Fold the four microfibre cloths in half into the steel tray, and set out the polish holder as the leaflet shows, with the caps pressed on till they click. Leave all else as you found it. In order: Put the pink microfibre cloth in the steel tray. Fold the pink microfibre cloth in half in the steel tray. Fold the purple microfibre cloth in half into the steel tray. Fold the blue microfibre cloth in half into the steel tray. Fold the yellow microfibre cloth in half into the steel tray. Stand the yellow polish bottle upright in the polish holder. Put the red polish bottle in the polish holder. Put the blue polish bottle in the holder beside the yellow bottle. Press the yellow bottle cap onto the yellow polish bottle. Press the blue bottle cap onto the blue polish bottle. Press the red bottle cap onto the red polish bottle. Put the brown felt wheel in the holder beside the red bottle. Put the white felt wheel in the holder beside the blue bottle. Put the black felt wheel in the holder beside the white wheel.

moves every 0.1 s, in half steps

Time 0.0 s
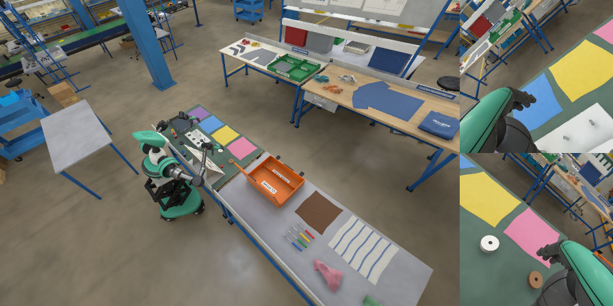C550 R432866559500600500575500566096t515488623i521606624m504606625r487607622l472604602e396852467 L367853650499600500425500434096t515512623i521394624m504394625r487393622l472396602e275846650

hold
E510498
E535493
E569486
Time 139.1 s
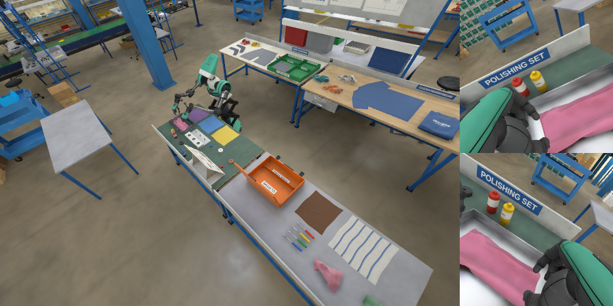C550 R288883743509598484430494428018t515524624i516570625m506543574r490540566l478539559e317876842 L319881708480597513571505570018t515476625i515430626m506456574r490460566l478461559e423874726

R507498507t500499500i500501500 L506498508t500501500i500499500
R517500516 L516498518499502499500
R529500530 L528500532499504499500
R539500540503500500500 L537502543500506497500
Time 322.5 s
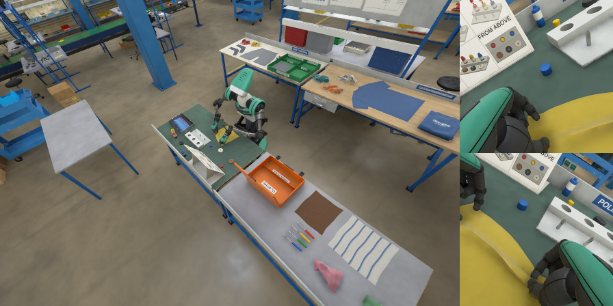C550 R417909668512598488428501431000t516542622i517557624m507545563r490543556l478541551e418882774 L437908627489598513577500564017t515476625i515431626m506456574r490460566l478460559e543885622

Lt500495500i500505500
Lt500499500i500505500
Li500505500
Li500506500
Li501507500
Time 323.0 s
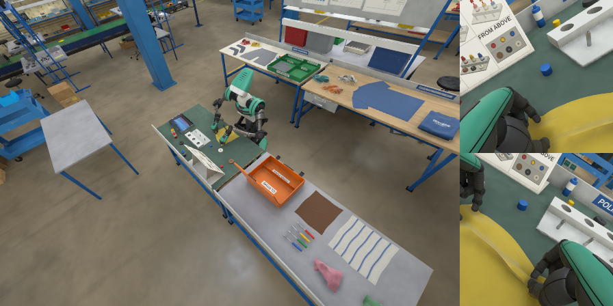C550 R417909668512598488428501431000t516542622i517557624m507545563r490543556l478541551e418882774 L437907626489598513577500564016t515476625i515436626m506456574r490460566l478460559e543885622

Li501508499
Lt500493499i501507498
Lt501485496i502514495m500500498r500499498l501500499
L500508500t501478494i503519493m500500497r500500497l501500497
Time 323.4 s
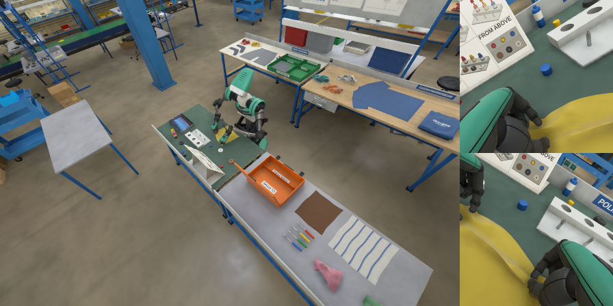C550 R417909668512598488428501431000t516542622i517557624m507545563r490543556l478541551e418882774 L437908627489598513577500564010t515475625i516445624m506456574r490460566l479460559e543885622

Lt502477493i503516493m500500497
Li502509496m500500497r500500497
Li502509496m500500497r500500497l500500498
L498506499i501510496m500500497l500500498
Lt501485495m500500497r500500497l500499498
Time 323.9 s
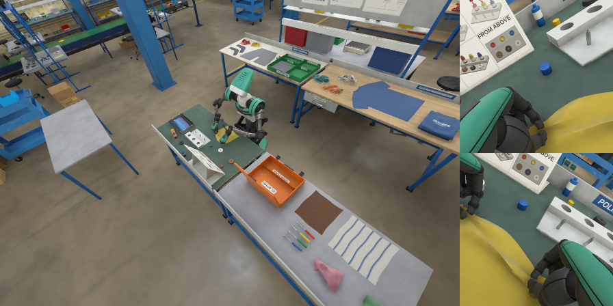C550 R417909668512599488428501431000t516542622i517557624m507545563r490543556l478541551e418882774 L437908627489598513577500564000t516466623i518451623m506456569r490460561l479460555e543885622

Lt501484495i501511495m500500497l501499498
Li502512495m500500497r500499497l500499498
L500508497t501483495m500500497l500499498
Li502513495m500500497r500499498l500499498
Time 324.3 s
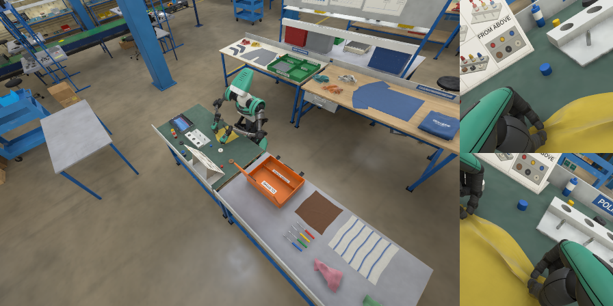C550 R417909668512598488428501431000t516542622i517557624m507545563r490543556l478541551e418882774 L437908627489598513577500564000t516466623i517451623m506456565r490460558l478459553e543885622

Lt501482494m500499498r500499499
Lt501482494i501514494m500499498
Lr500498499
Lt500481494
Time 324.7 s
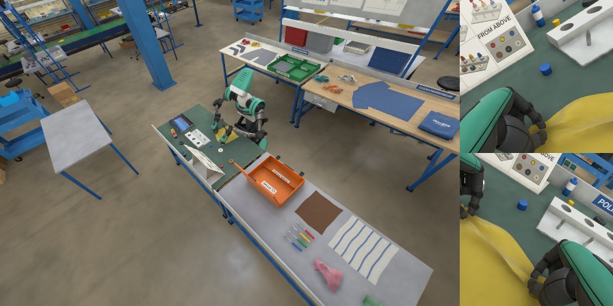C550 R417909668512598488428501431000t517542622i517557624m507545563r490543556l478541551e418882774 L437908627489598514577500564000t515465623i520452624m506455563r490459557l478458551e543885622

Li501515493
R500504500 L503506497
R500498500 L503500497t503481493
R500486500500498500500 L503486497
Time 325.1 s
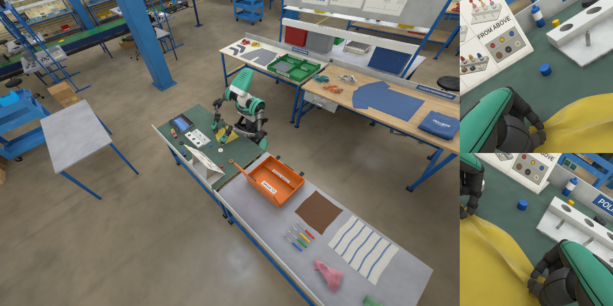C550 R417909668513598488428501431000t517542622i517557624m507545563r490543556l478541551e418882774 L437908627489598514577500564000t514465624i517451624m506455562r490457556l478458551e543885622

R499468502499498502500 L506468500499502502500t503480493i503516492
R499454502497498503500t501513495 L510454506497504503500
R499450502496496505500 L516450509497504503500
R497450500496496505500 L518450510497504503500i503517492
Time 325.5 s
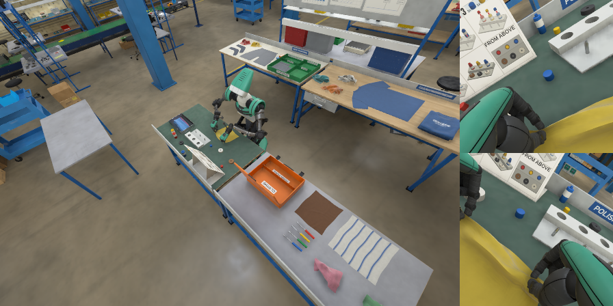C550 R416900668511598486429498430000t516542622i517557624m507545563r490543556l478541551e416880773 L439899628488598512578502563000t514465624i518451624m506455562r490457556l478458551e543883620

R496452499496496505500i502486494 L519450509496504505500
R497450497496498505500 L519450509496504505500
R498450499496498505500 L517450507496502505500
R501448498493500505500 L516448509495500506500
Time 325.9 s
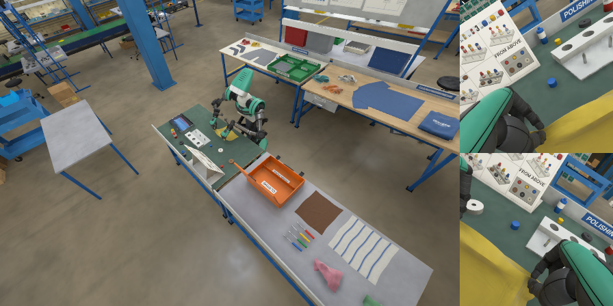C550 R416890668508598484431494428000t516542622i516557624m507545562r490543556l478541551e414878771 L443889629484598510579507561000t514465624i517451624m506455562r490457556l478458551e544881618

R502448501493500505500 L516448509495500506500
R500448500495500506500 L516448506496500507500
R501450498495500506500 L514448505496500507500
R501448498495500506500 L512448505495500506500
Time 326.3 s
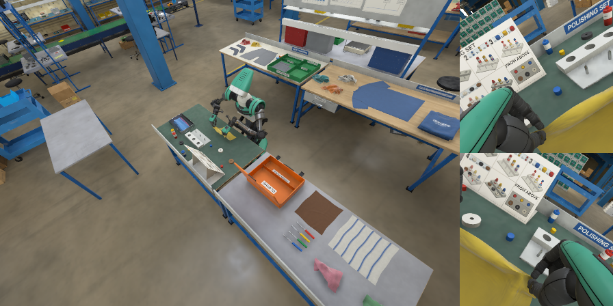C550 R416878667504598479431487429000t516542622i516557624m507545562r490543556l478541551e412876768 L446877631479598506578513561000t514465624i517451624m506455562r490457556l478458551e544879616

R500448500495500506500 L507448504495502506500e489480485
R498450499493500508500e486482488 L504448501495502506500
R497450497492500506500 L503448500493500508500
R497448497492500506500 L500448497493500508500
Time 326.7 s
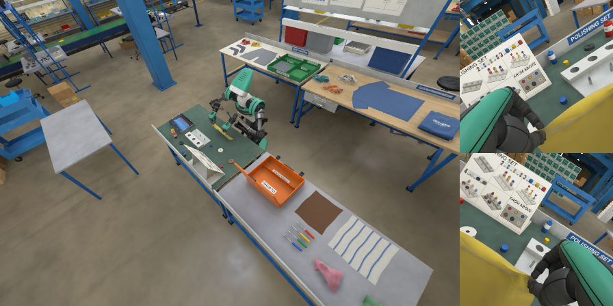C550 R415867667499597474432480430000t516542622i516557624m507545562r490543556l478541551e409873764 L447866631474597502578520560000t514465624i517451624m506455562r490457556l478458551e542875614

R495448496493500508500 L498448496495500509500
R494448495493500508500 L497448495495500509500
R492450493493500508500 L495448493493500508500
R491450492493500508500 L491448492493500508500
